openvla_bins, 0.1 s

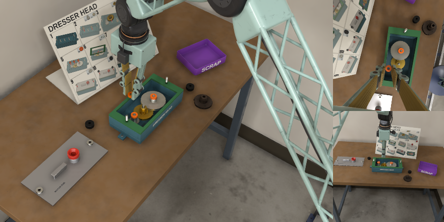R -120 -71 1573, -9 66 75, 82 48 -32, 23. Camera 1249, 7 -67 -74

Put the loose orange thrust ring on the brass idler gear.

138 134 130 128 128 128 21
